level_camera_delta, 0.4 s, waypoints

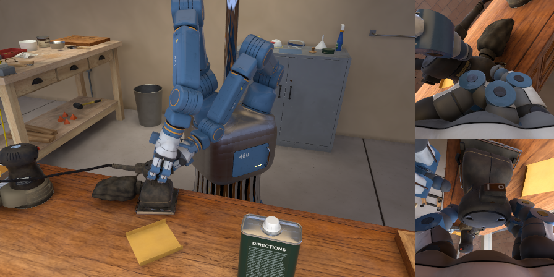R -142 484 779, -40 91 -8, 17 -1 -99, 69, tips 0 -48 116, 15 44 117, -16 43 117. L -137 532 847, -71 35 -61, -43 47 77, 0, tips 0 20 119, 15 11 51, -15 12 50. Camera 613, 1 45 89, 100 -1 0

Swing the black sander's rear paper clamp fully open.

R501501503501501500485t500522496i495480496m507481496 L504500520500500500503t500500500i499483482m500482481
